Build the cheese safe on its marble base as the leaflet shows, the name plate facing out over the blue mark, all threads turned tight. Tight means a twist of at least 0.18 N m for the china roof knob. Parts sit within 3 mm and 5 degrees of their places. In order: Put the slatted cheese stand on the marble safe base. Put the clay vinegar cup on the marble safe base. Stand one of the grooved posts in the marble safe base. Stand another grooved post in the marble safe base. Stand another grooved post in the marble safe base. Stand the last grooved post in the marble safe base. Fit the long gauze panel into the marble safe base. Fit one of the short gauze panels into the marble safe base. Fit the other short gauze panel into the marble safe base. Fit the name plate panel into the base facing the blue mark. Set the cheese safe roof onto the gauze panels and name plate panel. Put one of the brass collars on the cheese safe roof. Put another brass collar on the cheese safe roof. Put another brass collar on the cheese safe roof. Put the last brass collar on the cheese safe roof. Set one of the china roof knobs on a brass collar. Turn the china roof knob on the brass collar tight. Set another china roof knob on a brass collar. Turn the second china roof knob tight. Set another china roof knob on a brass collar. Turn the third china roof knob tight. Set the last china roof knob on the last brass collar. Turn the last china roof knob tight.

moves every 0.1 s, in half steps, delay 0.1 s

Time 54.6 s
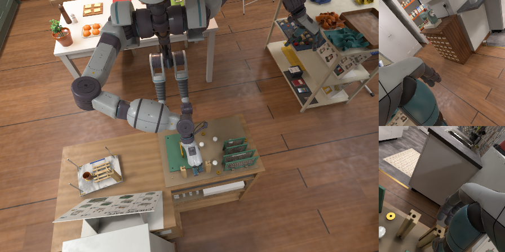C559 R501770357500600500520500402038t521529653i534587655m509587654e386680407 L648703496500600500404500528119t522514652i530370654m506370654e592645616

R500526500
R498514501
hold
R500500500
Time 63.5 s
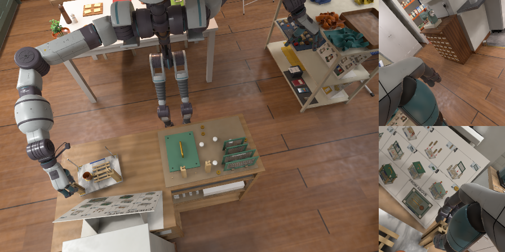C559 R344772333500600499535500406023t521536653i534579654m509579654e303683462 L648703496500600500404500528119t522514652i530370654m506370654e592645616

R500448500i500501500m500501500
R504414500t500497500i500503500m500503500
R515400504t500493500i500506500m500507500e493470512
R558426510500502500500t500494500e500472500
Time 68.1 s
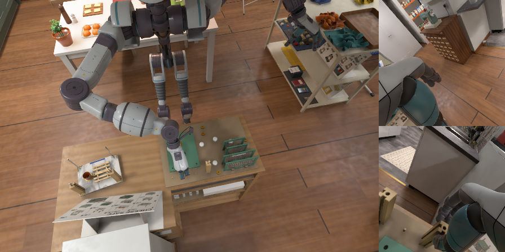C559 R484774354500600500520500402024t521535653i534581654m509579655e371685410 L648703496500600500404500528119t522514652i530370654m506370654e592645617

Rt500498500i500496500m500501500
Rt500502500i500499500m500498499
R500500500t501508498i500499499m500496498
Rt501515497i499497499m500493498
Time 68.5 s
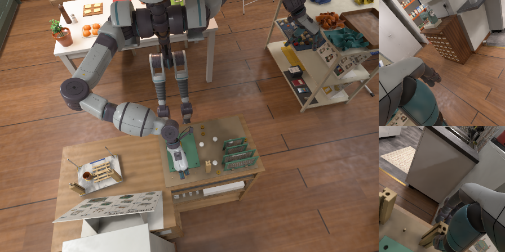C559 R484774354500600500520500402023t521534653i534578655m509578655e371685410 L648703496500600500404500528119t522514652i530370654m506370654e592645617

Rt501515496i499495498m499493497
Ri499494498m499492497
Ri499493498
hold
hold
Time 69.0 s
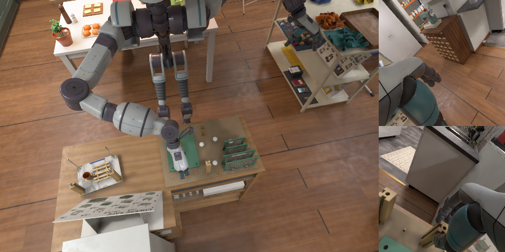C559 R484774354500600500520500402020t522537653i533579654m509578654e371685410 L648703496500600500404500528119t522514652i530370654m506370654e592645616

R500476500
R496450500e492468502
R479426502500506500500e477454507
R452424507500512500500e458456514
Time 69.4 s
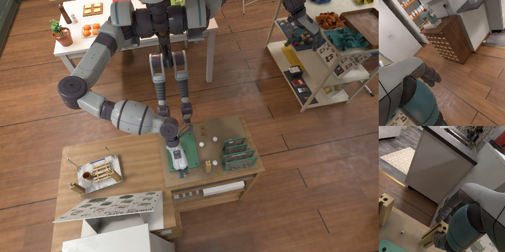C559 R483767353500600500520500402020t522537653i533579654m509578654e370682410 L648703495500600500404500528119t522514652i530370654m506370654e592645617

R418436509500522500500e436464524
R389456509502528499500e423474533
R377466508502532499500e416480538
R376470509503532501500e420484541
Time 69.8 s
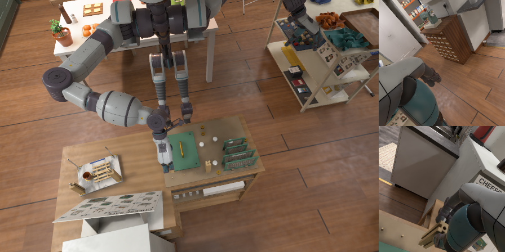C559 R464755355501600500503500400020t522537653i533578654m509578654e357675416 L648703496500600500404500528119t522514652i530370654m506370654e592645617

R378468510501532502500e422482545
R378466510501532502500e423482548
R377470513503534501500e427484551
R376468511503534501500e430488552
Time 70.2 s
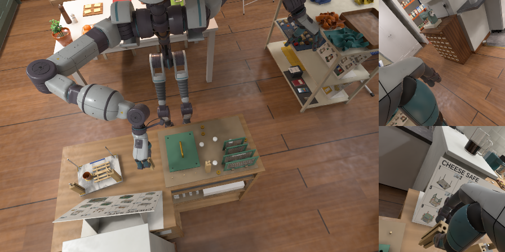C559 R439749358501600500479500402020t522537653i533578654m509578654e339671425 L648703496500600500404500528119t522514652i530370654m506370654e592645617

R376466509501532502500e435490554
R376472511502532504500e436494556
R377462508501532502500e438488561
R376472511503532501500e444496558
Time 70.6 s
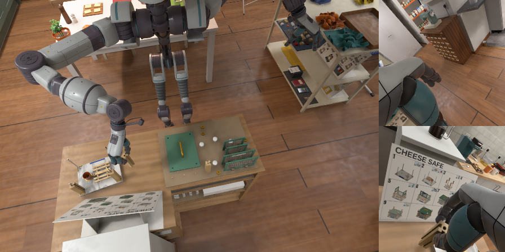C559 R412741360501600500457500410020t522537653i533578654m509578654e324669438 L647703496500600500404500528119t522514652i530370654m506370654e592645617

R376474509501534502500e445498560
R375482512502534504500e452500557
R375476507501534502500e452496561
R374484510501534502500e455506559
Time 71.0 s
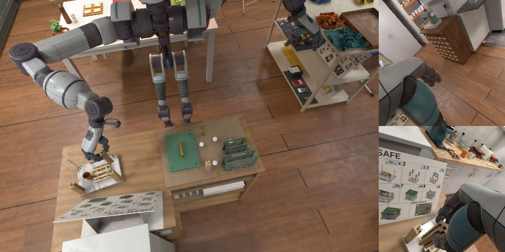C559 R386736362501600500436501423020t522537653i533578654m509578654e312669451 L648703496500600500404500528119t522514652i530370654m506370654e592645617

R374484510501532502500e461508557
R376482509501532502500e464506555
R376484509501534502500e466506554
R376484511501534502500
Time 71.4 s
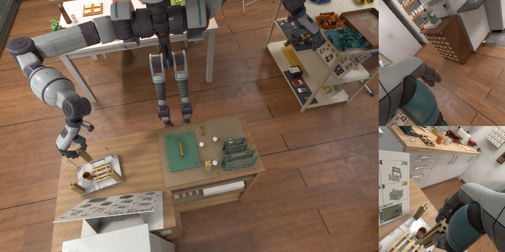C559 R359732364501600500419501441020t522537653i533578654m509578654e303670464 L647703496500600500404500528119t522514652i530370654m506370654e592645617

R384488509501530502500
R397492508501526502500
R425504505501520502500
R455512504499512503500
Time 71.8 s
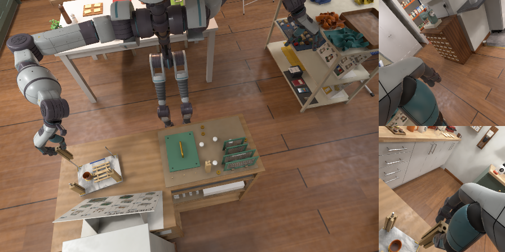C559 R336730366501600501409501459020t522537653i533578654m509578654e297672474 L647703496500600500404500528119t522514652i530370654m506370654e592645617

R480510501499506503500
hold
R502498499
Rt499513497
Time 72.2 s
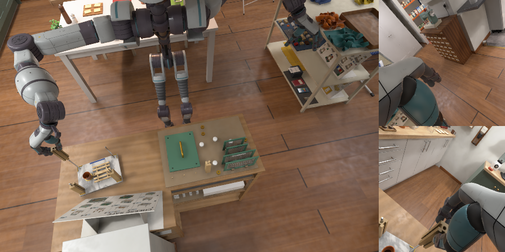C559 R332732366500600500407501463020t522537653i533578654m509578654e296674476 L648703496500600500404500528119t522514652i530370654m506370654e592645617

R500500500
R500508500
R499516498
R499518498e500494500
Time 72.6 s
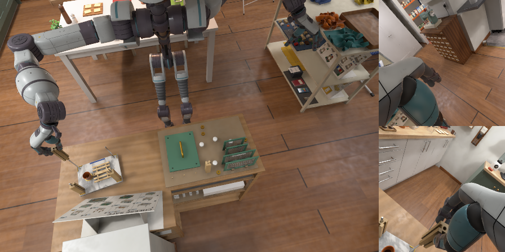C559 R332733367500600500407500463020t520537653i533578654m509578654e296674475 L647703496500600500404500528119t522514652i530370654m506370654e592645617

R500514500e500496500
R500506500
R501504502
R500498500
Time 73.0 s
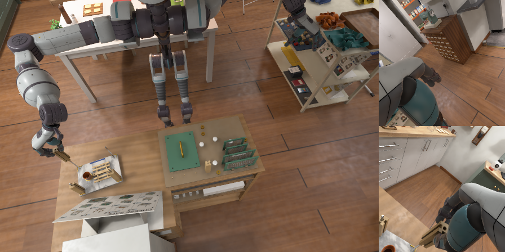C559 R332736366500600500407500463020t520537653i533578654m509578654e297674475 L648703496500600500404500528119t522514652i530370654m506370654e592645616

hold
R500504500t501514496i500495499
R500524500
R500548500
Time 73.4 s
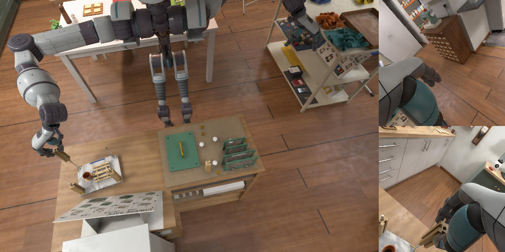C559 R332736366500600500407500463020t520537653i534578654m509578654e296674475 L648703496500600500404500528119t522514652i530370654m506370654e592645616

R500564500
R500570500
R500574500e502512495
R498574501e506510488
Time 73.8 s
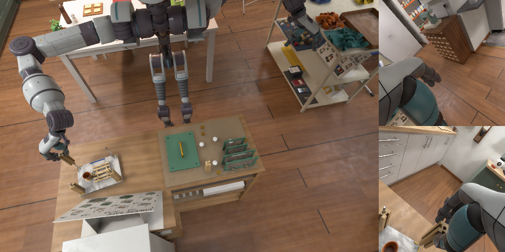C559 R332750366500600501407500463020t521537653i534578654m509578655e297677474 L647703496500600500404500528119t522514652i530370654m506370654e592645616

R500572500e506512488
R501572502e506516488
R500556500
R499542503
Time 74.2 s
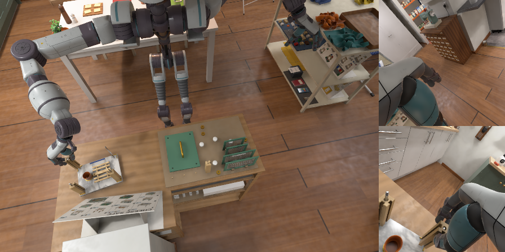C559 R332766366500600501407500463020t521537653i534578654m509578655e298679472 L648703496500600500404500528119t522514652i530370654m506370654e592645617

R501528502
R500520500
R500510500
Rt502513496i499494498
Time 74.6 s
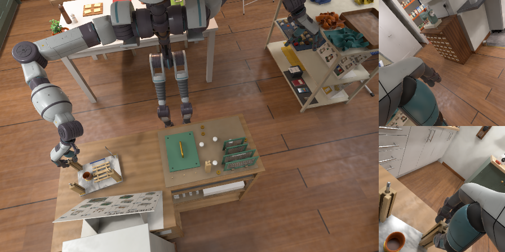C559 R332771366500600500407500463020t521537653i534578654m509578655e299681470 L648703496500600500404500528119t522514652i530370654m506370654e592645616

hold
hold
R500502500t501507499i499497500m500496499
Rt499500500i500500501m500501500
Ri500501500
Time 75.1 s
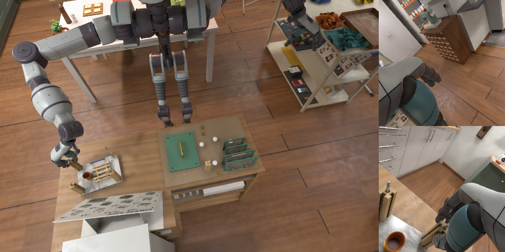C559 R332771366500600500407500463021t521536653i534578655m509578655e299681470 L648703496500600500404500528119t522514652i530370654m506370654e592645616

R500498500t499500500m500501500
R500476500t500499500i500501499m500501500
R500446500i500501500m500501500
R504414500500498500500t500495500i500505500m500505500e491476518
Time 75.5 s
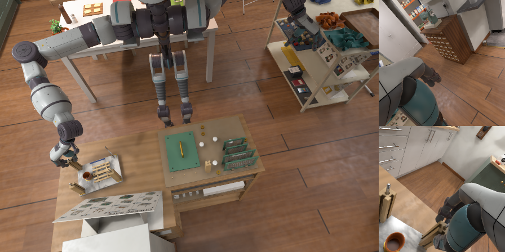C559 R332768366500600500407500463024t521535653i534580654m509580655e298681471 L647703495500600500404500528119t522514652i530370654m506370654e592645616

R518400500500492500500t500493500i500507500m500508500e494474514
R562428499500472500500t500495500e499482503
R605468496500452500500t501498500m500503500e505490491
R626498494502442499500e513496476
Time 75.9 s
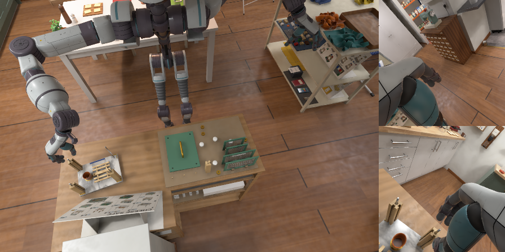C559 R340752366500600500413500450037t521529653i534587654m509587655e297677474 L647703496500600500404500528119t522514652i530370654m506370654e592645617

R632502492500440500500e516494470
R633508495500440500500e517496467
R634506497499440498500e522496463
R634506497501440497500e525496459
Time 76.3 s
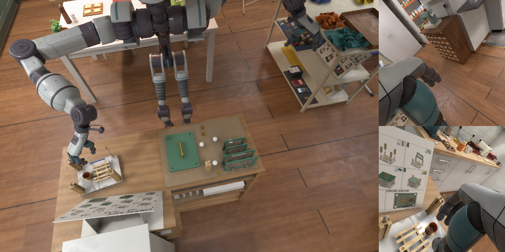C559 R368752365499600500443500418038t521529653i534587654m509587655e300676467 L648703496500600500404500528119t522514652i530370654m506370654e592645616

R633506495501438497500e525498459
R632506494499438498500e529496455
R632510496499440498500e536496449
R633512495501440497500e540496445
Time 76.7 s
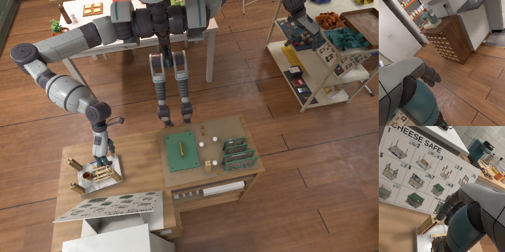C559 R396753364499600500484500401038t521529653i534587654m509587655e306674458 L647703496500600500404500528119t522514652i530370654m506370654e592645616

R633510495501438497500e543496446
R632514496501438497500e548498443
R633510495498440496500e555496440
R633516495500440496500e563498436
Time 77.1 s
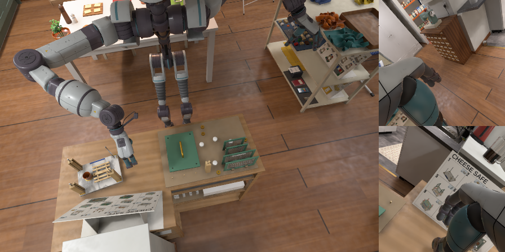C559 R424755363499600500528501404038t521529653i534587654m509587655e316673445 L648703496500600500404500528119t522514652i530370654m506370654e592645617

R632512494501440497500e571496435
R632510494499440498500e579494433
R633512495499440498500e586496434
R633512495501440497500e594500437
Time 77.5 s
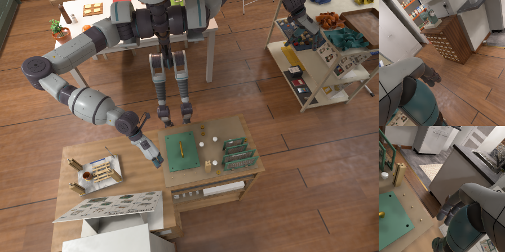C559 R452758362499600500566501425038t521529653i534587654m509587655e332672431 L647703496500600500404500528119t522514652i530370654m506370654e592645616

R632510494501440497500e599510439
R632514494501440497500e605528441
R633518495501440497500e609546445
R634508493498440496500e615556453
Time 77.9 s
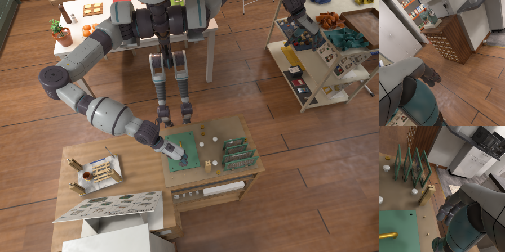C559 R479760362499600500592501461038t521529653i534587654m509587655e353674417 L648703496500600500404500528119t522514652i530370654m506370654e592645616

R632512496499440498500e624566458
R623512496499444498500e626564466
R610512498500450500500e624556476
R585504497499462498500e601538484
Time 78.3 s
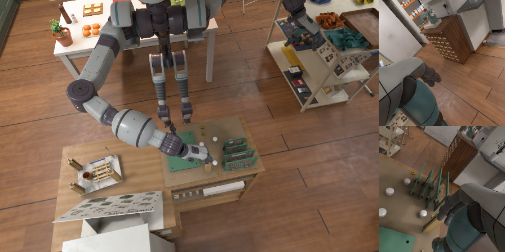C559 R506762360500600500600500503038t521529653i534587654m509587655e379686408 L648703496500600500404500528119t522514652i530370654m506370654e592645616

R557506499499474498500e572524492
R527504500499486498500
R509498500
hold
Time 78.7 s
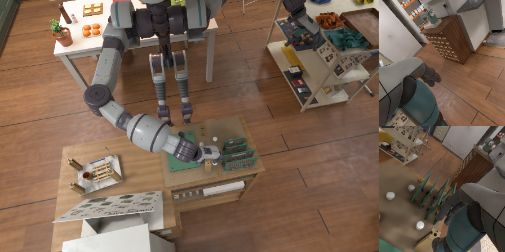C559 R517763360501600500598499520038t521529653i534587654m509587655e395692406 L648703496500600500404500528119t522514652i530370654m506370654e592645616

hold
R500518500
R500534500498502501500
R498542501
